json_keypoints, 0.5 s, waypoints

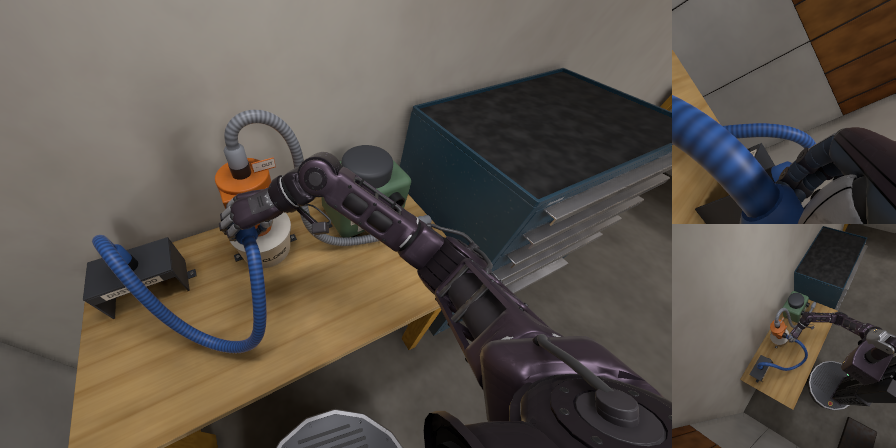R 497 61 248, 30 35 -89, -20 93 30, 33, tips 12 16 104, 18 60 105, 3 61 106, -11 60 102, -23 56 91. Base. Head -15 50. Camera 126 -22 677, 62 -17 -77, -26 -97 0
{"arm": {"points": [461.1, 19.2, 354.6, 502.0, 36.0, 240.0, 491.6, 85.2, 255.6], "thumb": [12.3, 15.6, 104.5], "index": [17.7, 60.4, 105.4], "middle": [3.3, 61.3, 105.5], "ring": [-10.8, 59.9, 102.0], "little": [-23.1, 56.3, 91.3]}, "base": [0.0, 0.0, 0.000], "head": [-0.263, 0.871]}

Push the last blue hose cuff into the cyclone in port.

{"arm": {"points": [473.7, 21.1, 355.1, 513.2, 44.8, 242.7, 505.7, 80.2, 253.9], "thumb": [14.0, 45.6, 94.4], "index": [17.4, 44.3, 101.3], "middle": [3.8, 51.9, 103.1], "ring": [-10.0, 55.1, 101.0], "little": [-23.0, 56.2, 91.3]}, "base": [-0.1, 0.2, 0.000]}
